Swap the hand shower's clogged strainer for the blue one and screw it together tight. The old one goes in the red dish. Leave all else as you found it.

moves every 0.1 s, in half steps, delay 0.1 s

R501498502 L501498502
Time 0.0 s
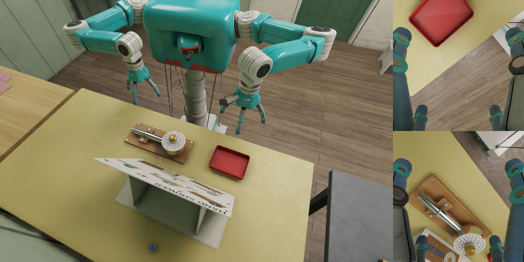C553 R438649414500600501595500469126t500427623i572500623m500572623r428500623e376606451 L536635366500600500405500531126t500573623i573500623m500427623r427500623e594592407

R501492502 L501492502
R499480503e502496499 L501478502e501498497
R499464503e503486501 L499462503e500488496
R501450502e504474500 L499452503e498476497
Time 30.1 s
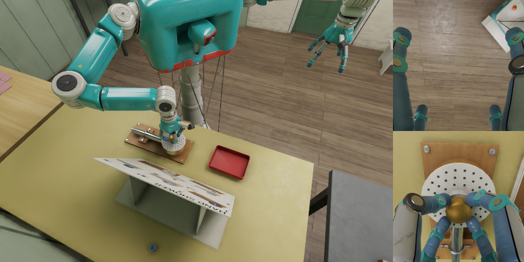C553 R470671370500600500412500453028t500480623i520500624m500521623r478500623e398606370 L614613415500600500411500455126t500573623i573500623m500427623r427500623e626579483

R499498503500388500500t500500499m500498500r504500500
R499498503500384500500t500504499i495500498m500496499r503500499
R499498503500382500500t500509497i487500495m500489496r510500496
R500496500500382500500t500513494i481500491m500483491r516500492
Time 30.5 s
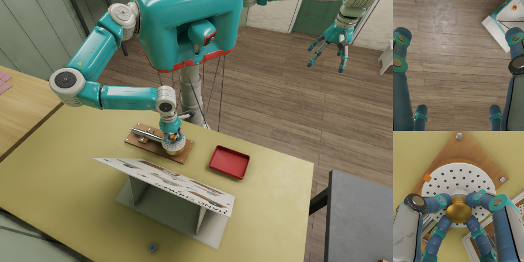C553 R470672370500600500475500403026t500481623i520500623m500521624r480500623e399602369 L614612415500600500411500455126t500573623i573500623m500427623r427500623e626579483

R500496500501382502500t500510495i484500493m500485492r513500493e506480494
R500494500498384501500m500486493r513500494
R500494500498382501500t500509496r512500494
R500494500500382500500i486500494
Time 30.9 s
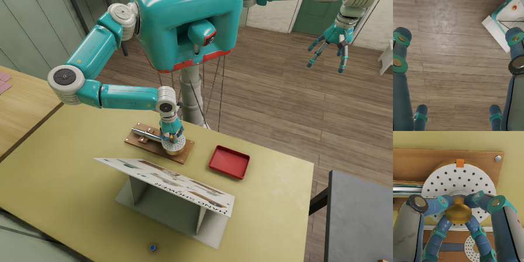C553 R470672370500600500561500420024t500482623i518500623m500519623r481500623e400599368 L614612415500600500411500455126t500573623i573500623m500427623r427500623e626579483

R501494502500384500500
R501494502500384500500t500511495i483500492m500485492r514500493e507480496
R501494502500384500500t500509496i485500494m500486494r512500495
R501494502498384501500t500511495i484500493m500485493r514500493
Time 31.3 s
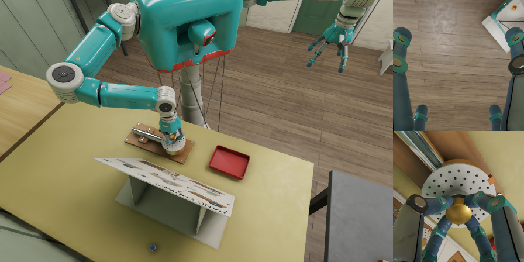C553 R470672370500600500600500496024t500482623i518500623m500519623r481500623e400595368 L614612415500600500411500455126t500573623i573500623m500427623r427500623e626579483

R501494502498382501500t500510495i485500493
R501494502500384500500t500511495i483500492m500483492r515500493
R501494502500384500500t500513494i481500490m500482491r517500491
R502494503498382501500t500513493i480500489m500481490r518500490
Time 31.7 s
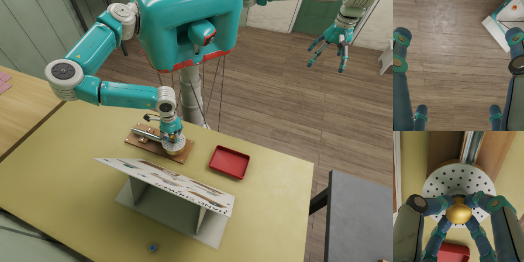C553 R470672370500600500566500575024t500482623i518500623m500519623r481500622e401593367 L614612415500600500411500455126t500573623i573500623m500427623r427500623e626579483

R502494503498382501500t500509496i486500494m500486494r512500495e510484496
R502494503500382500500t500511495i484500492m500485492r514500493
R502494503500382500500t500512494i482500491m500483491r516500492
R502494503500384500500t500513493i480500489m500481490r518500491
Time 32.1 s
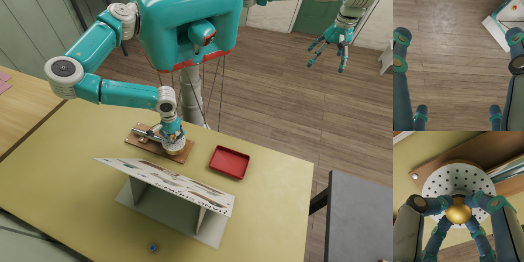C553 R470672370500600500482500598024t500482623i518500623m500519623r481500622e402591367 L614612415500600500411500455126t500573623i573500623m500427623r427500623e626579483

R500494504500384500500
R500494504500384500500e506486498
R500494504500382500500i480500490
R499494503500388500500t500510495i484500492m500484492r514500493
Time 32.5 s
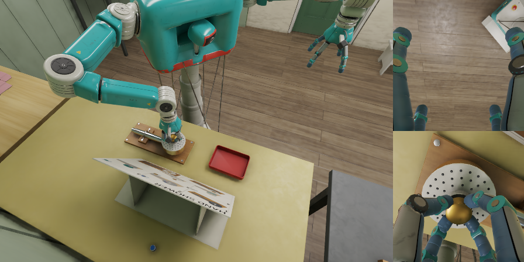C553 R470672370500600500413500549023t500482623i518500623m500519623r481500622e403588366 L614612415500600500411500455126t500573623i573500623m500427623r427500623e626579483

R499494503500426500500t500504499i494500498m500494498r506500498
R499494503500470500500t500499500i501500500m500501500r499500500
Rt500498500i502500500m500502500r498500500
Rt500497500i503500500m500503500r497500500
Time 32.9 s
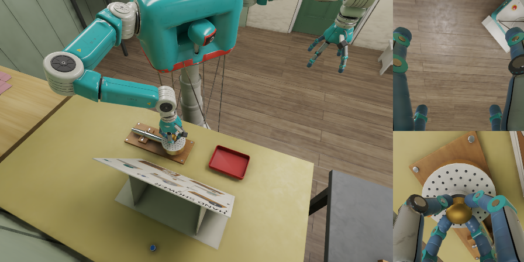C553 R470671370501600500400501506027t500481623i520500624m500521623r480500623e403587366 L614613415500600500411500455126t500573623i573500623m500427623r427500623e626579483

Rt500496500i503500500m500503500r496500500
Rt500494500i507500499m500506500r494500500
Rt500495500i505500499m500504500
hold
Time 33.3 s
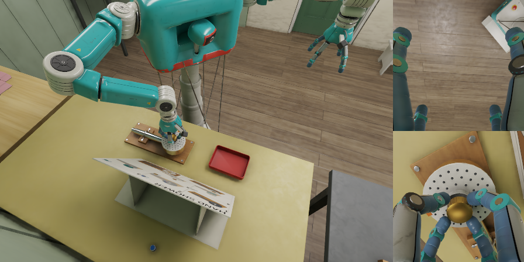C553 R470671370501600500400501506037t500475623i525500623m500525623r475500623e403587366 L614612415500600500411500455126t500573623i573500623m500427623r427500623e626579483

R498498501498510501500
R498498501500552500500t500499500
R499498503500594500500
R498498501500612500500e500506500
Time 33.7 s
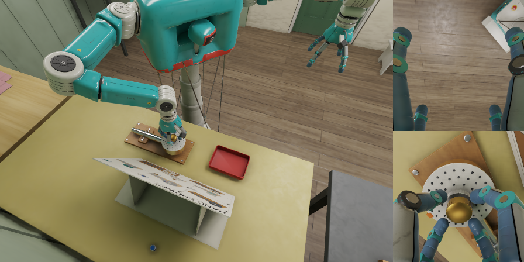C553 R470671370500600500405500532040t500473623i527500623m500527623r473500623e403589366 L614612415500600500411500455126t500573623i573500623m500427623r427500623e626579483

R499498503500614500500
R501496502499612498500
R498496501499612498500
R498498501500614500500
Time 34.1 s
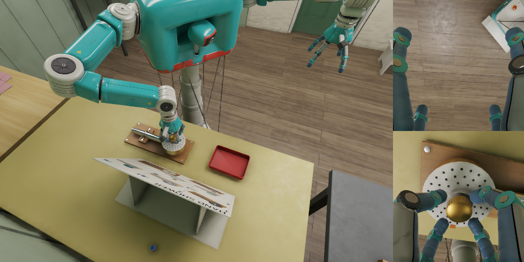C553 R470671370500600500462500593041t500473623i527500623m500527623r473500623e402591367 L614612415500600500411500455126t500573623i573500623m500427623r427500623e626579483

R498498501500616500500
R500498500499614498500e498506501
R498498501499614498500
R499496503502614499500
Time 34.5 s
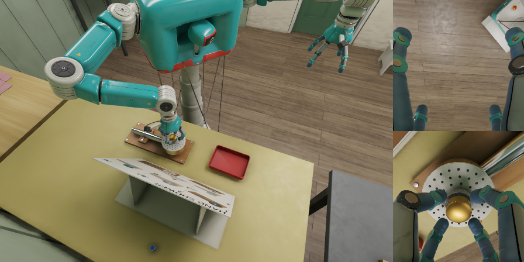C553 R470671370500600500547500588041t500473623i527500623m500527623r473500623e401593367 L614612415500600500411500455126t500573623i573500623m500427623r427500623e626579483

R499498503502614499500
R498498501499612498500
R498498501500614500500
R498496501500614500500
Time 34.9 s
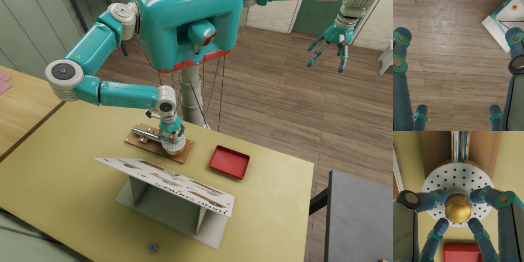C553 R470671370500600500598500522041t500473623i527500623m500527623r473500623e400596368 L614613415500600500411500455126t500573623i573500623m500427623r427500623e626579483

R499498503499612498500e497508502
R501498502499612498500
R498498501500614500500
R498498501500614500500
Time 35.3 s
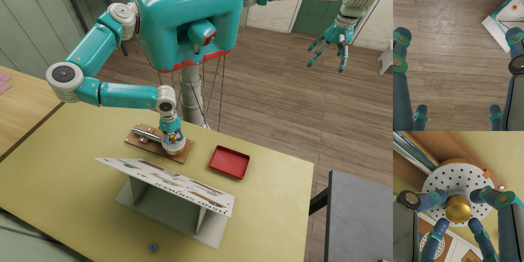C553 R470671370500600500580500440041t500473623i527500623m500527623r473500623e400598368 L614612415500600500411500455126t500573623i573500623m500427623r427500623e626579483

R499498503499614498500
R501496502499612498500e497508502
R498496501499612498500
R498498501499614498500
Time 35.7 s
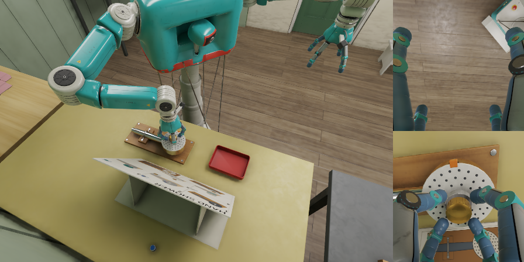C553 R470671370500600500506500400041t500473623i527500623m500527623r473500623e399601369 L614612415500600500411500455126t500573623i573500623m500427623r427500623e626579483

R498498501502604499500t500505500i496500500m500495500r504500500
R498498501500560500500
Rt500505500m500495500r504500501
Rt500505500i496500500m500494500r504500500
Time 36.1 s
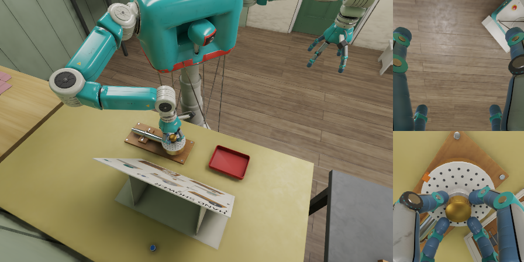C553 R470671370500600500449500414033t500477623i524500623m500523623r476500623e398604369 L614612415500600500411500455126t500573623i573500623m500427623r427500623e626579483

R499496503500488500500t500505500i496500500m500495500r505500500
R499496503500448500500t500506500i496500501m500494500r506500500
R500498500500408500500t500500499i496500500m500499499r505500500e504482495
R500498500500392500500t500503499i499500500m500496499r501500500
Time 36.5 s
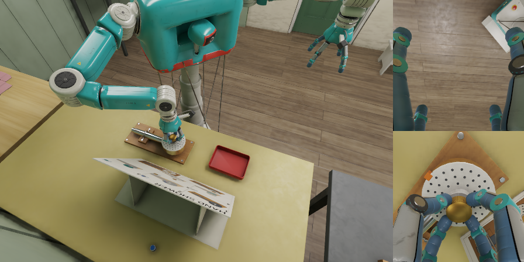C553 R470671370500600500474500403026t500481624i521500624m500520624r480500624e399602369 L614612415500600500411500455126t500573623i573500623m500427623r427500623e626579483

R498498501501390502500t500508497i492500496m500488495r509500496
R498496501501388502500t500514494i485500492m500481491r516500491
R500496500500390500500t500516492i480500490m500477488r520500489
R501496502500388500500i481500490
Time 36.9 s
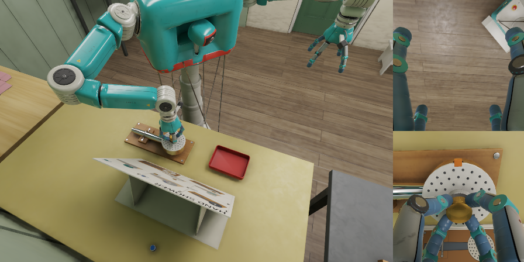C553 R470671370500600500555500416024t500482624i520500623m500519624r482500623e399599368 L614613415500600500411500455126t500573623i573500623m500427623r427500623e626579483

R501494502500390500500e507482496
R501494502500390500500i482500491
R501494502498388501500
R499494503498388501500
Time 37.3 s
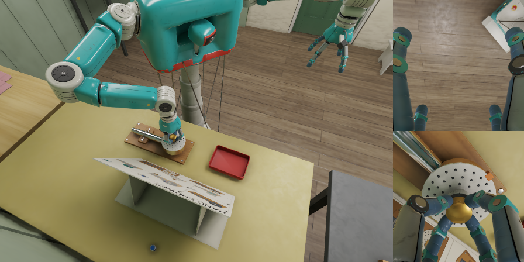C553 R470671370500600500599500485023t500482623i519500622m500519624r482500623e400596368 L614612415500600500411500455126t500573623i573500623m500427623r427500623e626579483

R499494503500388500500
R499494503501390502500
R499494503499390503500e507482496
R499494503498390501500
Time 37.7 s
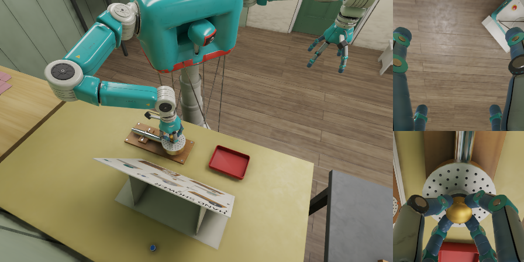C553 R470671370500600500577500564023t500482623i519500622m500519624r482500623e401593367 L614613415500600500411500455126t500573623i573500623m500427623r427500623e626579483

R499494503500388500500
R499494503500390500500
R499494503500388500500
R499496503498390501500
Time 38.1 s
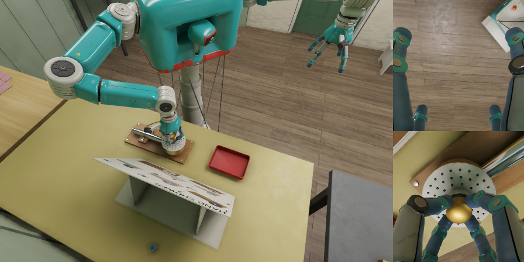C553 R470671370500600500503500600023t500482623i519500622m500519624r482500623e402591367 L614612415500600500411500455126t500573623i573500623m500427623r427500623e626579483

R498498501498390501500e508484497
R498498501501390502500
R498496501501398502500
R499492503500440500500
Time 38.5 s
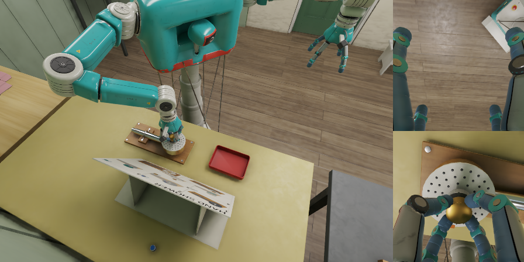C553 R470671370500600500428500569023t500482623i519500622m500519624r482500623e403588366 L614612415500600500411500455126t500573623i573500623m500427623r427500623e626579483

R499490503
R498492501500498500500
hold
hold
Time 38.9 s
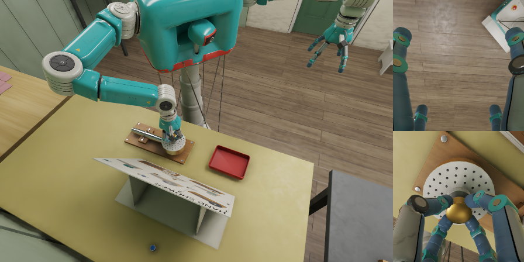C553 R470670370500600500417500556023t500482623i519500622m500519624r482500623e403588366 L614613415500600500411500455126t500573623i573500623m500427623r427500623e626579483

R498496501
R498482501500504500500
R495468503500510500500
R479468501500516500500
R458476501500520500500
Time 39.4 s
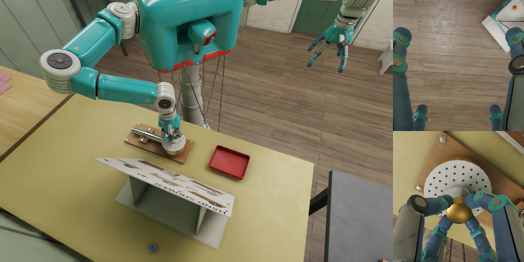C553 R469666370500600500420500560023t500482623i519500622m500519624r482500623e400585367 L614613415500600500411500455126t500573623i573500623m500427623r427500623e626579483

R431488499500522500500
R411498497500522500500
R401500496500522500500
R398500496500522500500
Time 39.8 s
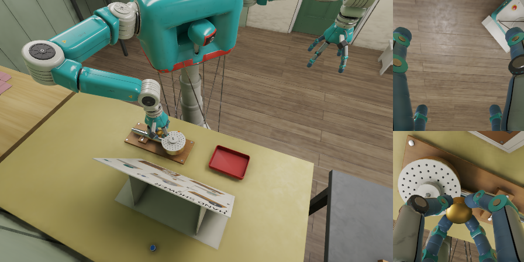C553 R453664369500600500431500572023t500482623i519500622m500519624r482500623e384581376 L614612415500600500411500455126t500573623i573500623m500427623r427500623e626579483

R398500496500520500500
R398500496500520500500
R396500497500522500500
R397500499500522500500
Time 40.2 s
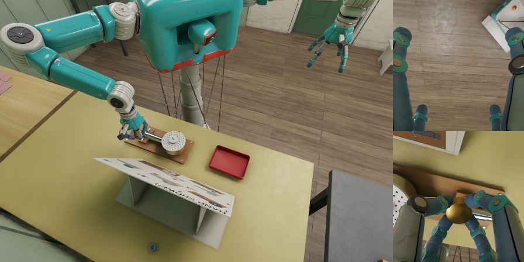C553 R430665368500600500444500583023t500482623i519500622m500519624r482500623e368575390 L614612415500600500411500455126t500573623i573500623m500427623r427500623e626579483

R402502498498522501500
R408508497498522501500
R421524495500522500500
R439542496501522502500
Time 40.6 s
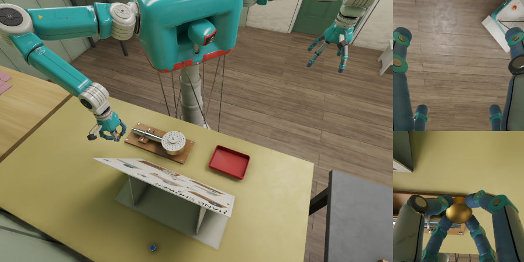C553 R409667367500600500459501591023t500482623i519500622m500519624r482500623e361570402 L614612415500600500411500455126t500573623i573500623m500427623r427500623e626579483

R463562497501520502500
R482576497500520500500
R493574500500516500500
R498564501498512501500
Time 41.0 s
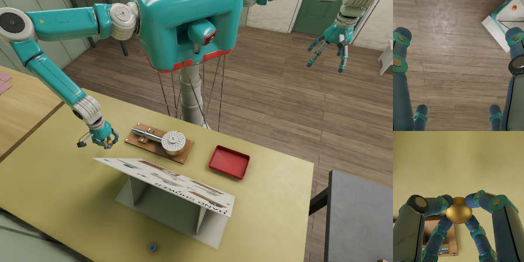C553 R402682366500600501474499596023t500482623i519500622m500519624r482500623e362576397 L614612415500600500411500455126t500573623i573500623m500427623r427500623e626579483

R500542500e512524478
R500524500e511510484
R500508500
hold
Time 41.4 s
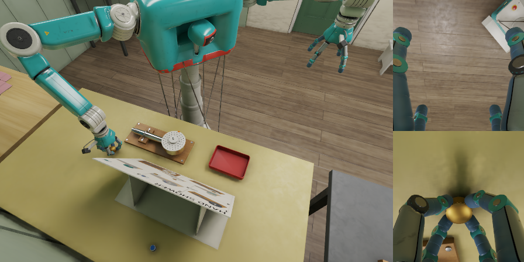C553 R402690366500600500477500597023t500482623i519500622m500519624r482500623e365580393 L614612415500600500411500455126t500573623i573500623m500427623r427500623e626579483

hold
hold
R500498500t500511495i486500494m500483492r514500493
R500500500t500504498i495500498m500494498r505500498
Rt500499500i501500500m500501500r499500500
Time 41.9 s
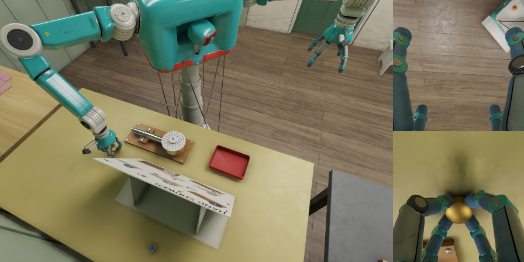C553 R402691366499600500477500597024t500482623i520500623m500519624r481500623e365580393 L614612415500600500411500455126t500573623i573500623m500427623r427500623e626579483

R499496503t500498500i502500500m500502500r498500500
R499478503t500497500i503500500m500503500r497500500
R498458501499502498500t500496500i504500500m500504500r496500500
R501432502501508497500t500491500i509500500m500509499r491500500
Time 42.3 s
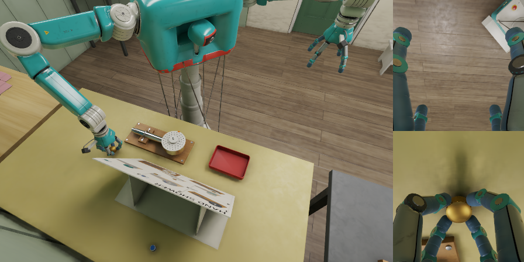C553 R402686366500600500478500597031t500478624i523500623m500523624r478500623e363578395 L614612415500600500411500455126t500573623i573500623m500427623r427500623e626579483

R502410503502516499500i507500500m500507499
R507404503500520500500i504500500
R514410503500522500500
R533428503500524500500
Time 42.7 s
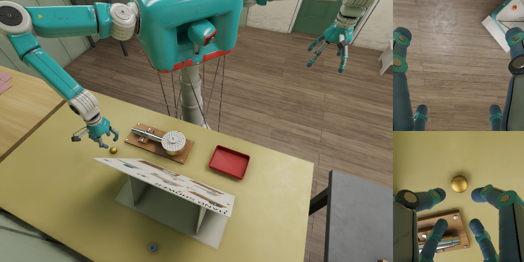C553 R404667367500600500492500600045t500470624i529500623m500529623r471500623e360568404 L614612415500600500411500455126t500573623i573500623m500427623r427500623e626579483

R554450504500526500500
R579472505502526499500
R596488506502524499500
R605496505500524500500
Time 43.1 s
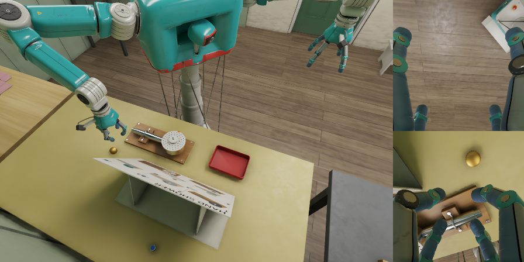C553 R420660368500600500511500599046t500470624i529500623m500530623r470500623e364571397 L614612415500600500411500455126t500573623i573500623m500427623r427500623e626579483

R606498506500526500500
R606498506500526500500e565526423
R608498505499524498500e574524427
R608496505499524498500e585526432
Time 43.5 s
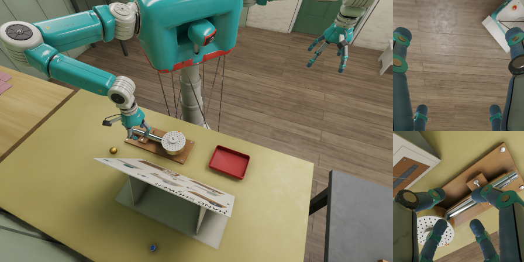C553 R444660369500600500529500596046t500470624i529500623m500530623r470500623e378577380 L614612415500600500411500455126t500573623i573500623m500427623r427500623e626579483

R606498506500526500500
R601502507500526500500
R590510507500522500500
R563518505499514498500
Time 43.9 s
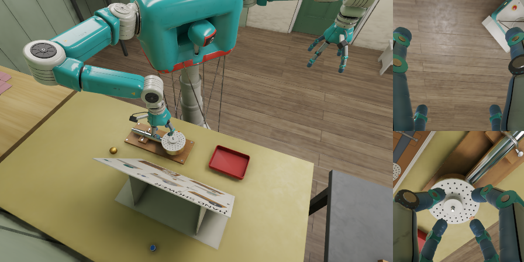C553 R466661370499600500547500589046t500470624i529500623m500530623r470500623e397583368 L614612415500600500411500455126t500573623i573500623m500427623r427500623e626579483

R533522503499508498500
R509516504
hold
R498498501
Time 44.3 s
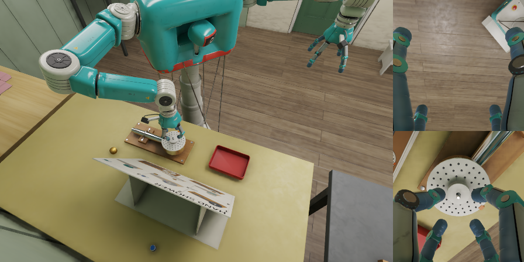C553 R470665370500600500550500587046t500470624i529500623m500530623r470500623e402586367 L614612415500600500411500455126t500573623i573500623m500427623r427500623e626579483

hold
R498500501
R498512501
R497524499
